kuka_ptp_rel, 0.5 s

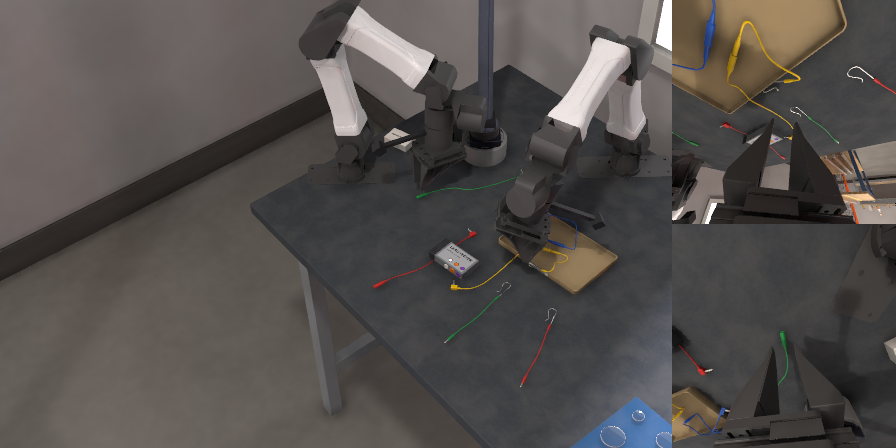R joints 74 -12 133 60 91 -45, 142 -144 45, 2 -2 -100, -88 -47 -1, 26. L joints 35 20 92 54 74 -60, 378 61 69, 2 -36 -93, 99 -11 7, 26. Camera 1558 -123 1343, -70 -11 -70, -6 99 -9

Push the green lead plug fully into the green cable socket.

R: GRIP(25.4)
L: PTP_REL {A1 3.19, A2 17.40, A3 -24.96, A4 -8.22, A5 8.16, A6 32.98}
